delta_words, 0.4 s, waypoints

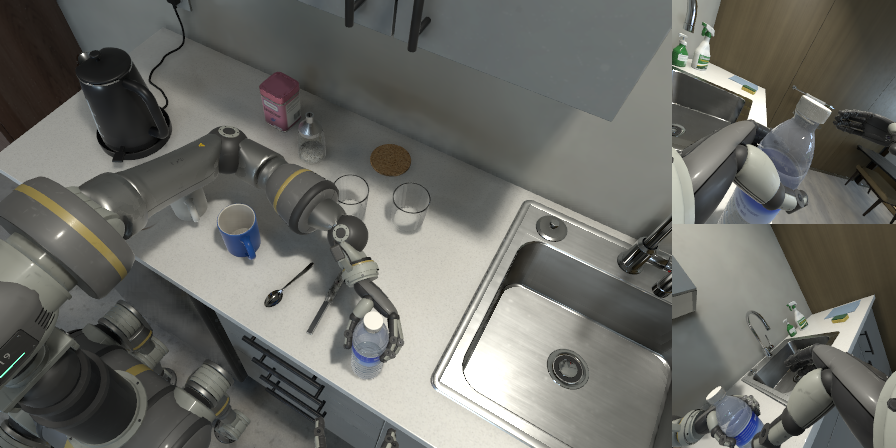R 24 737 138, 18 32 93, 98 -3 -18, 81, tips 13 -10 103, 17 89 104, 4 90 105, -10 90 102, -24 88 86. L 51 815 279, -33 34 -88, -93 2 35, 50, tips 12 -6 104, 18 -68 105, 3 -69 105, -10 -69 102, -23 -72 92. Camera 951, 0 84 54, 100 0 0

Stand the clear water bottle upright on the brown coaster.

R right 0t500499500i500500500r500500500l500499500 L right 0 tipaway 0 close 12t501486499i499507499m500504499r500501500l500500500
